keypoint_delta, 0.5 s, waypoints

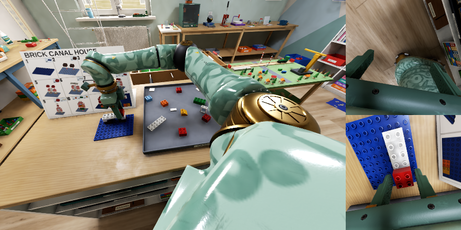R -242 369 374, 0 100 0, -19 0 98, 43. L -351 563 -143, 0 100 0, 53 0 85, 110. Base. Head -58 46. Camera 1229, 0 72 69, 100 0 0

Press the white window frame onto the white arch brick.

R525463504499500499502500500 L500500500 B500500500
